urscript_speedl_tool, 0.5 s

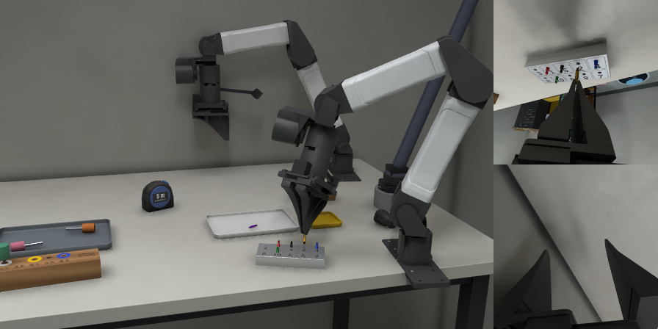R -55 374 1616, 1 100 -1, 6 -1 -100, 75. L 117 434 1060, -31 86 -40, 79 0 -61, 3. Camera 493, 0 28 96, 100 -1 0

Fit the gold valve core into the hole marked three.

speedl(in_tool([0.000, 0.000, 0.000, 0.00, 0.00, 0.00]), a=5) # right
rq_move(0) # right
speedl(in_tool([-0.046, -0.058, -0.005, 0.00, 0.00, 0.00]), a=5) # left
rq_move(250) # left
